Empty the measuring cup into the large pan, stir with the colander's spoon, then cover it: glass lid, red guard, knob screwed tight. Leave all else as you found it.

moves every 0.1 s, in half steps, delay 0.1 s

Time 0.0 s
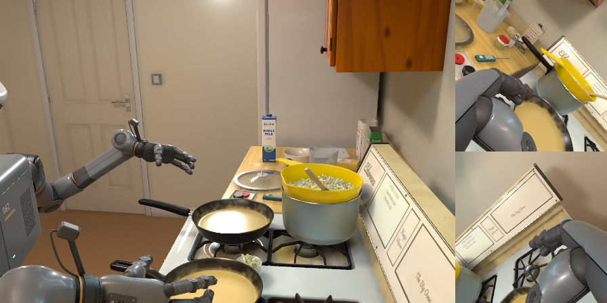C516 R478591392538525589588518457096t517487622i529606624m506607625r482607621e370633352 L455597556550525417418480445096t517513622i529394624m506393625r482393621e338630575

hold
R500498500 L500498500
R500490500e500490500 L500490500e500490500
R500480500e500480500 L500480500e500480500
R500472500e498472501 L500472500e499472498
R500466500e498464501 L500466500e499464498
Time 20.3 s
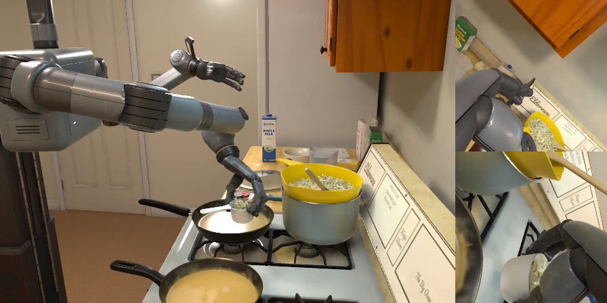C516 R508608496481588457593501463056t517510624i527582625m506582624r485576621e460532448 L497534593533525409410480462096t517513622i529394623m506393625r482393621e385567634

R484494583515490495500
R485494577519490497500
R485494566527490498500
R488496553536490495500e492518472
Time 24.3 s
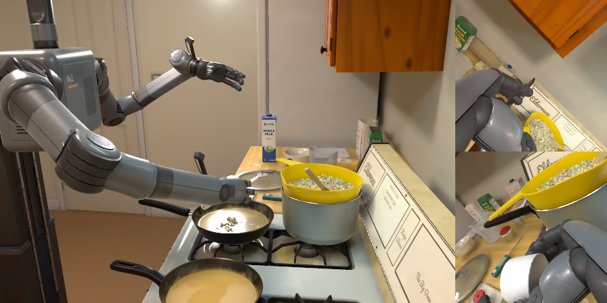C516 R502609531495546589599511500055t517510624i527581625m506582624r485575621e438552420 L497534593533525409410480462096t517513622i529394623m506393625r482393621e385567634

R503492500423502500500
R507492496418504503500
R509494489413506504500
R510496481412510505500
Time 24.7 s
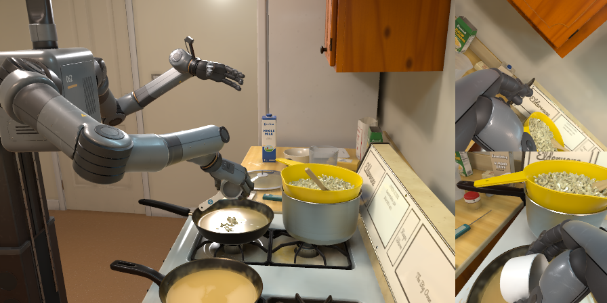C516 R502608529495587548599510492055t517510624i527581625m506582624r485575621e444549425 L497534593533525409410480462096t517513622i529394623m506393625r482393621e385567634

R509496471413514507500
R510496465416514507500
R510498460423512506500
R512502447437512507500
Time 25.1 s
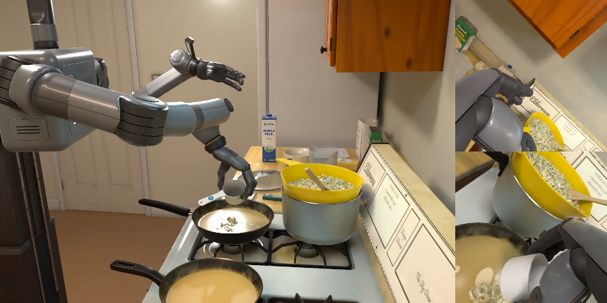C516 R504607521491599489597506477055t517510624i527581625m506582624r485575621e458539446 L497534594533525409410480462096t517513622i529394623m506393625r482393621e385567634

R516504436454512505500
R515506426469512503500
R516506417479510503500
R516506415487510503500e499478472
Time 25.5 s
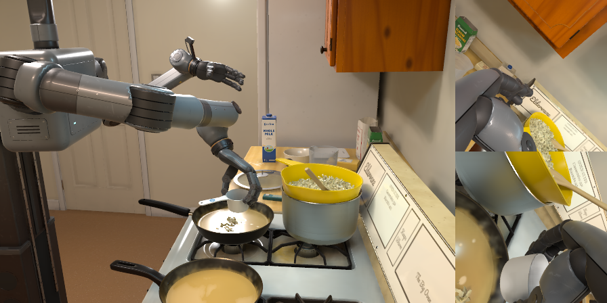C516 R506607506484590460594502467055t517510624i527581625m506582624r485575621e461534454 L497534594533525409410480462096t517513622i529394623m506393625r482393621e385567634

R516506415489510502500e495482464
R516504417489510502500e493492464
R516508420490508504500e492494467
R515514429490508504500
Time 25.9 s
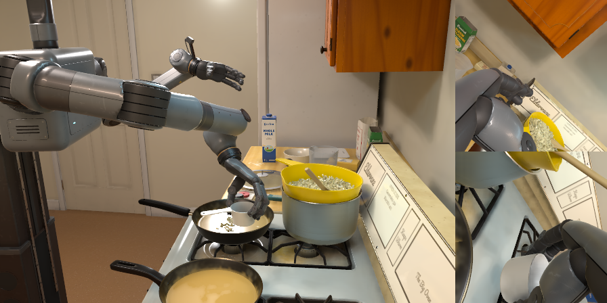C516 R509608487479586453591501460055t517510624i527581625m506582624r485575621e460531447 L497534593533525409410480462096t517513622i529394623m506393625r482393621e385567634

R511522440491508502500
R507536457493504501500
R503550476497502500500
R501560492
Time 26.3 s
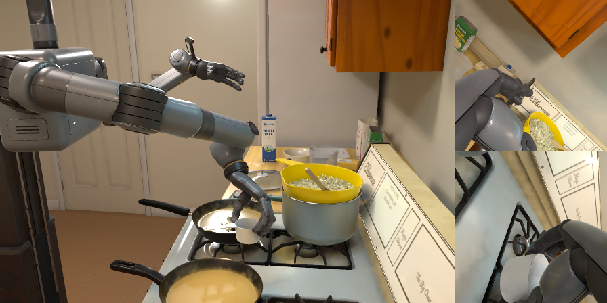C516 R512615475475583450590500456055t517510624i527581625m506582624r485575621e458532443 L497534593533525409410480462096t517513622i529394623m506393625r482393621e385567634

R502564499
R498566501
R498562501
R500554500
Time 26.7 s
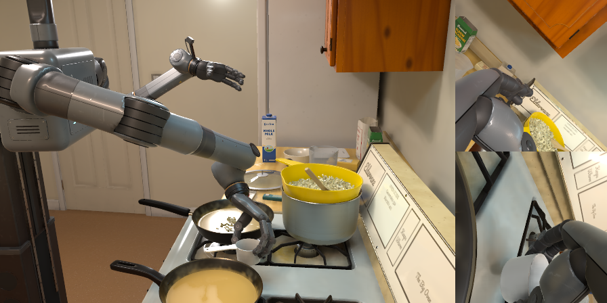C516 R512629474475583450589500455055t517510624i527581625m506582624r485575621e458540447 L497534594533525409410480462096t517513622i529394623m506393625r482393621e385567634

R500542500
R500530500
R499520498
R498512501
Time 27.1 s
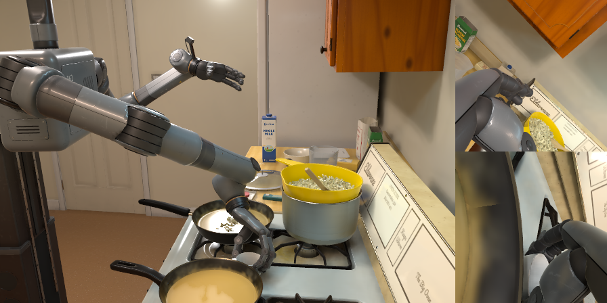C516 R512638474475583450589500455055t517510624i527581625m506582624r485575621e457545451 L497534593533525409410480462096t517513622i529394623m506393625r482393621e385567634

R500506500
hold
hold
Rt501516499i499490499m500495500
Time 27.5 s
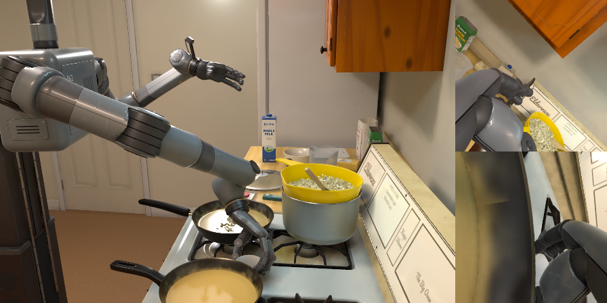C516 R512639474475583450589500455055t517510624i527581625m506582624r485575621e457546452 L497534593533525409410480462096t517513622i529394623m506393625r482393621e385567634

Rt500507500i500496500m500498500r500499500
Rt500499500i500501500m500501500r500501500
Rt500499500
Rt500499500i500502500m500502500r500502500
